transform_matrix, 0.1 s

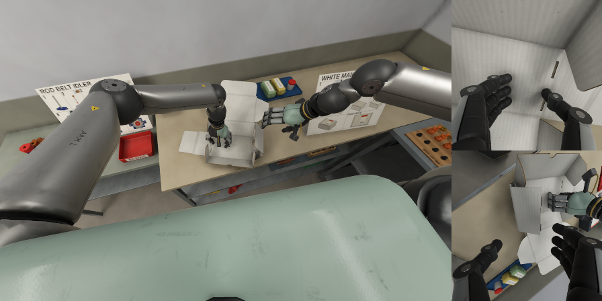R 448 -282 203, 36 31 -88, 28 86 42, 85, tips 0 -52 145, 23 51 146, 0 51 146, -23 50 147. L 524 -57 20, 0 -1 -100, 20 98 -1, 51, tips 0 34 145, 23 -33 146, 0 -34 147, -23 -33 147. Base. Head -11 62. Camera 115 -16 696, 46 -8 -88, -18 -98 0
right matrix: -0.890 0.283 0.357 0.448 0.398 0.864 0.308 -0.282 -0.221 0.417 -0.882 0.203; gripper: 0.085; thumb: 0.000 -0.052 0.145; index: 0.023 0.051 0.146; middle: 0.000 0.051 0.146; ring: -0.023 0.050 0.147
left matrix: -0.980 0.199 0.003 0.524 0.199 0.980 -0.011 -0.057 -0.005 -0.011 -1.000 0.020; gripper: 0.051; thumb: 0.000 0.034 0.145; index: 0.023 -0.033 0.146; middle: 0.000 -0.034 0.147; ring: -0.023 -0.033 0.147
base: 0.000 0.000 0.000
head: -0.185 1.080

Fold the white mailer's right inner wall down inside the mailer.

right matrix: -0.890 0.283 0.356 0.449 0.398 0.864 0.308 -0.282 -0.221 0.416 -0.882 0.203; gripper: 0.086
left matrix: -0.981 0.192 0.005 0.526 0.192 0.981 -0.004 -0.052 -0.006 -0.003 -1.000 0.012; gripper: 0.055; thumb: 0.000 0.042 0.146; index: 0.023 -0.035 0.148; middle: 0.000 -0.032 0.147; ring: -0.023 -0.032 0.147
